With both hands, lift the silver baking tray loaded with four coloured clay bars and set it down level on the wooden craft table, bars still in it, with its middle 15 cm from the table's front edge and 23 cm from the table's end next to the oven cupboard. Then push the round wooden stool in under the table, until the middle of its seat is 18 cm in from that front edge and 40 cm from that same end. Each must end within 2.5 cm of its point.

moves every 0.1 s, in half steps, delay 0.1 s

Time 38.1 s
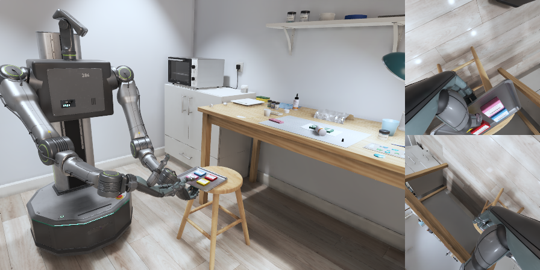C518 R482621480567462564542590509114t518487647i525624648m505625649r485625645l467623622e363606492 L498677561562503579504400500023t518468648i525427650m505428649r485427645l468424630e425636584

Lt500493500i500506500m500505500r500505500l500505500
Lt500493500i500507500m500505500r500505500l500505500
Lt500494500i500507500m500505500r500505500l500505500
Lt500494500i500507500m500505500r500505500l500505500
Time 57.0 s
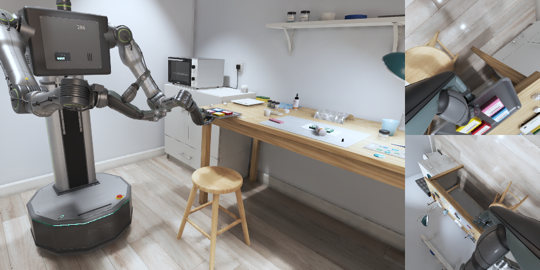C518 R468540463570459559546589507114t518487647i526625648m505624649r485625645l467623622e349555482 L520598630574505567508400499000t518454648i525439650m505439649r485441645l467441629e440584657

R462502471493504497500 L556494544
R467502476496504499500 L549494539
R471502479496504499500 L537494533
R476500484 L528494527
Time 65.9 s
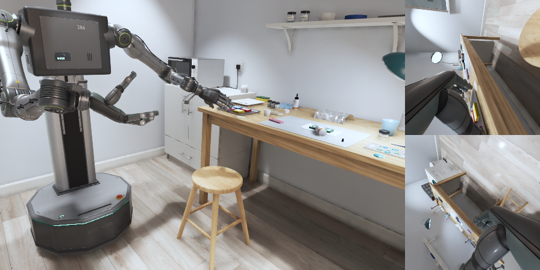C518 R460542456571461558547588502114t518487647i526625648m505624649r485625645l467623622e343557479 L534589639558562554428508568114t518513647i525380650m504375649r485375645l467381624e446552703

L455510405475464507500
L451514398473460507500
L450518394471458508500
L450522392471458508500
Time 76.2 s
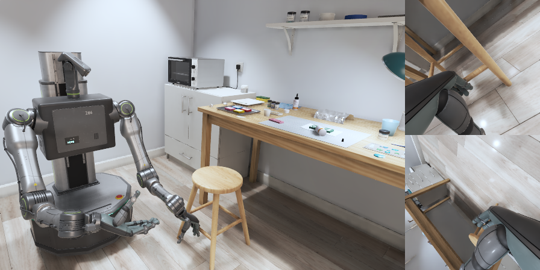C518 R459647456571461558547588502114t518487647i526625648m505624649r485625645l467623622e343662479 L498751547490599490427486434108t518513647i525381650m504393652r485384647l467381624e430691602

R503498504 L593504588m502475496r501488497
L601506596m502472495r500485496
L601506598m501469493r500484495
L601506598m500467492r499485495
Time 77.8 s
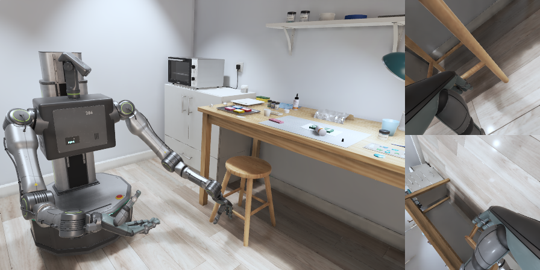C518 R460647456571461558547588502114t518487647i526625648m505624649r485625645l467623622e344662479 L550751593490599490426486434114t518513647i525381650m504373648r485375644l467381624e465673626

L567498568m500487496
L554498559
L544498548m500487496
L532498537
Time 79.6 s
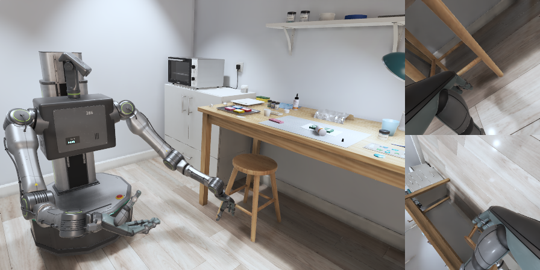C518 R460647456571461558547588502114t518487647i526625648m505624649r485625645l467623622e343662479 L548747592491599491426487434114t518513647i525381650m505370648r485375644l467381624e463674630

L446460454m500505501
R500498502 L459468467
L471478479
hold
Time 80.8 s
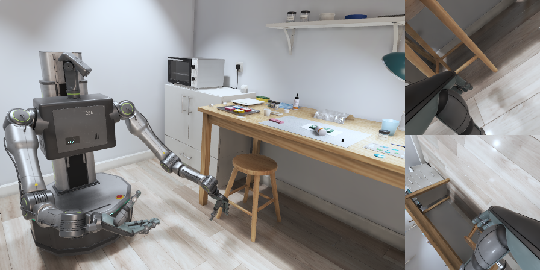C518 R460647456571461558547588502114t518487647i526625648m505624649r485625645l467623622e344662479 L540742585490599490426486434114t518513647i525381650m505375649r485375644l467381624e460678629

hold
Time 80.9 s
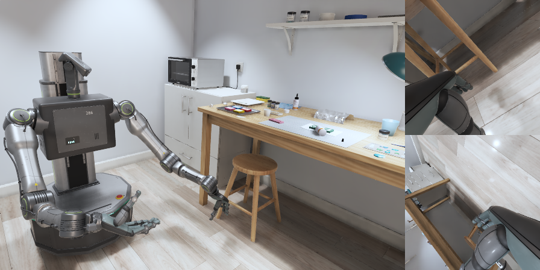C518 R460647456571461558547588502114t518487647i526625648m505624649r485625645l467623622e344662479 L540742585490599490426486434114t518513647i525381650m505375649r485375644l467381624e460678629

hold
hold
hold
hold
hold
hold
hold
hold
L500498500
done
